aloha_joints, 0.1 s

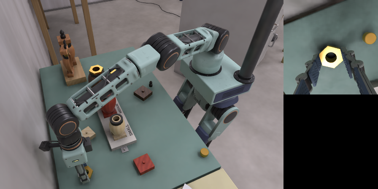R joints -25 68 -16 39 16 75 20, 677 238 941, -1 0 -100, -9 -100 0, 45. Torso joints 401. Base. Camera 633 652 1673, -28 -65 -70, -92 40 0
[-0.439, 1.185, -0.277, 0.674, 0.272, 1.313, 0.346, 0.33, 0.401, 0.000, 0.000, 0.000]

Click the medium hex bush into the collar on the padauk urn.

[-0.439, 1.173, -0.278, 0.672, 0.270, 1.327, 0.347, 0.25, 0.401, 0.000, 0.000, 0.000]
